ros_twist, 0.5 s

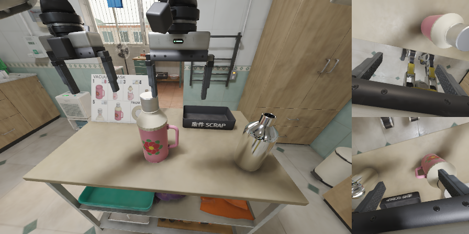R 402 32 336, 0 0 -100, 0 100 0, 110. L 414 264 335, -2 -8 -100, 4 -100 8, 110. Base. Head 6 33. Camera 128 9 444, 83 9 -55, 11 -99 0

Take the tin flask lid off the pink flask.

right_twist: {linear: {x: 0.000, y: 0.000, z: 0.000}, angular: {x: 0.00, y: 0.00, z: 0.00}}
right_gripper: {position: 0.110}
left_twist: {linear: {x: 0.008, y: -0.005, z: 0.015}, angular: {x: 0.16, y: -0.04, z: -0.06}}
left_gripper: {position: 0.110}
cmd_vel: {linear: {x: 0.000, y: 0.000}, angular: {z: 0.000}}
head: {pan: 0.00, tilt: 0.00}
